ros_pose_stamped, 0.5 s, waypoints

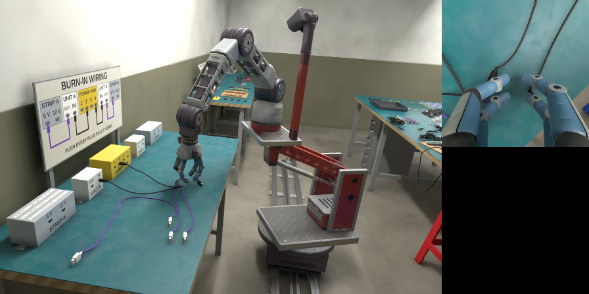R 741 406 33, -2 -14 -99, -94 -34 7, 17, tips 18 -17 146, 18 17 147, -18 17 147, -18 -17 147. Base. Camera 904 1536 570, -23 -91 -34, -97 22 6
pose: {position: {x: 0.7410, y: 0.4063, z: 0.0330}, orientation: {x: 0.817, y: -0.572, z: 0.029, w: 0.064}}
gripper: {position: 0.0174}
thumb: {thumb_x: 0.0183, thumb_y: -0.0167, thumb_z: 0.1464}
index: {index_x: 0.0184, index_y: 0.0167, index_z: 0.1466}
middle: {middle_x: -0.0184, middle_y: 0.0168, middle_z: 0.1467}
ring: {ring_x: -0.0184, ring_y: -0.0170, ring_z: 0.1469}
base: {forward: 0.0000, left: 0.0000, turn_left: 0.000}

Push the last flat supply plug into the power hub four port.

pose: {position: {x: 0.7320, y: 0.4111, z: 0.0276}, orientation: {x: 0.817, y: -0.571, z: 0.020, w: 0.075}}
gripper: {position: 0.0172}
thumb: {thumb_x: 0.0183, thumb_y: -0.0169, thumb_z: 0.1463}
index: {index_x: 0.0184, index_y: 0.0168, index_z: 0.1465}
middle: {middle_x: -0.0184, middle_y: 0.0173, middle_z: 0.1467}
ring: {ring_x: -0.0184, ring_y: -0.0172, ring_z: 0.1468}
